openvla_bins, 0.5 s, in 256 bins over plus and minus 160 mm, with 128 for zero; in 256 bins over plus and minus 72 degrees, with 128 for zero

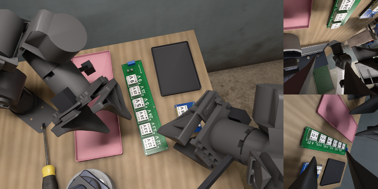R 55 85 455, -55 -17 82, -59 -61 -53, 55. L -51 53 477, 59 78 23, 79 -50 -35, 55. Camera 562, -9 -41 -91

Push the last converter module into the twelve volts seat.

128 128 128 128 128 128 187 126 127 128 128 129 127 186
